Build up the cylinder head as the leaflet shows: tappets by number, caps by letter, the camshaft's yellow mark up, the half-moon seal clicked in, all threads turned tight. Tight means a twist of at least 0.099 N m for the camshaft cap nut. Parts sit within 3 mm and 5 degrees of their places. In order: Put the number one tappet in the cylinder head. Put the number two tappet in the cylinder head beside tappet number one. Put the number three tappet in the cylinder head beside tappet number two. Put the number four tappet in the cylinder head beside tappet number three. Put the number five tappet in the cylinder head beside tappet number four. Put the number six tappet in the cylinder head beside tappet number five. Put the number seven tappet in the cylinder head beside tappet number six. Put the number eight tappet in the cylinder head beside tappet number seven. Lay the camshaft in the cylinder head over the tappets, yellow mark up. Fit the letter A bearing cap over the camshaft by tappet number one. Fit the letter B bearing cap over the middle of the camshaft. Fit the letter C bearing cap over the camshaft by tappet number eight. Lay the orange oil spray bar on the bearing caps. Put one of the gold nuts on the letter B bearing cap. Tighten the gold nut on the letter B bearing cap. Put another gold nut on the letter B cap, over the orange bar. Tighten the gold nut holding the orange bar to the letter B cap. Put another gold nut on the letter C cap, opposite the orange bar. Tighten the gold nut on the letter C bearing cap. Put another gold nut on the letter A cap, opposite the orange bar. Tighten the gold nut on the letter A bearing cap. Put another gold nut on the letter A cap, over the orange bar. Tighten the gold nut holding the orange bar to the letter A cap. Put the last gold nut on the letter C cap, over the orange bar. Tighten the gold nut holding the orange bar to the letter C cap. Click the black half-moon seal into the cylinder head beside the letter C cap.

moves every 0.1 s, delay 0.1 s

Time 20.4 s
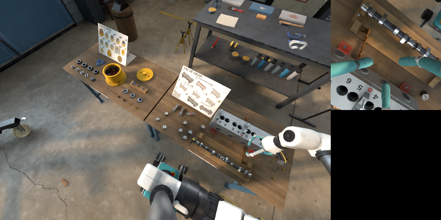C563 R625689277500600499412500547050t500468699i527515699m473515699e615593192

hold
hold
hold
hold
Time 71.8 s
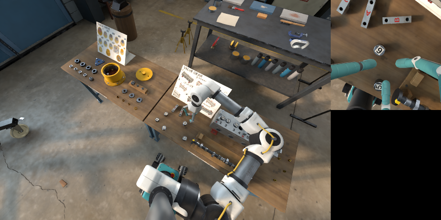C563 R543709341500600500583499444038t500475699i522513700m478513700e608639283

R413525512
R413525513501500500500
R413525512
R415524512
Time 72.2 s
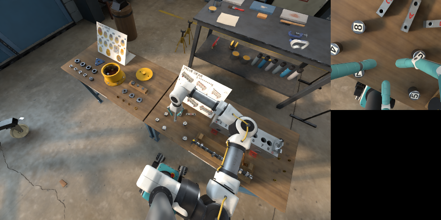C563 R515718345500600499583499444038t500475699i522513700m478513700e589643297

R418524511
R434526510
R453529506
R474524503
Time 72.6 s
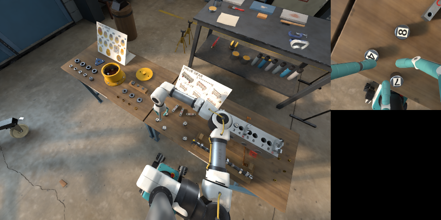C563 R489726349501600499583499444038t500475699i522513700m478513700e566648306

R489514501
hold
hold
hold
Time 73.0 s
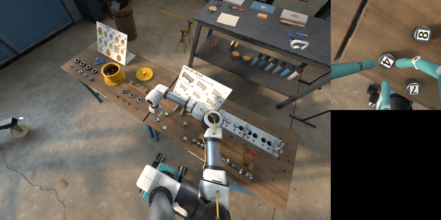C563 R483732350501600500583499444038t500475699i522513700m478513700e560652307

hold
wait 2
R501499499
hold
hold
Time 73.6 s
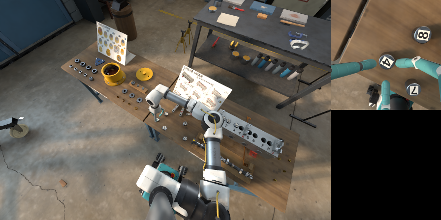C563 R483732350500600500583500444038t500475699i522513700m478513700e561652308

hold
hold
R499508499500500499500t500495500i503502500m496502500
R498517499499500498500t500494500i505503500m495503500
R498526499498500497500
